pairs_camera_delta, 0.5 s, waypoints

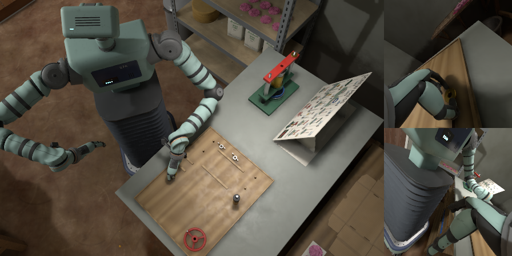R -429 95 1403, -2 20 98, 85 -51 12, 81, tips 13 -10 103, 18 89 104, 3 90 105. L -85 212 1509, 6 45 89, 27 -87 42, 14, tips 14 -20 91, 15 -57 92, 5 -37 56. Base. Camera 1447, -6 -45 -89

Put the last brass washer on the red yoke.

R: position x=+0 y=+0 z=+0 rotation rx=+0.0 ry=-0.1 rz=+0.0 | L: position x=+7 y=-24 z=-44 rotation rx=-0.1 ry=-0.8 rz=-1.7 grip=-14 thumb thumb_x=+0 thumb_y=-2 thumb_z=-1 index index_x=+1 index_y=+5 index_z=-2 middle middle_x=+0 middle_y=+0 middle_z=-1 | base forward=+0 left=+0 turn_left=+0.0
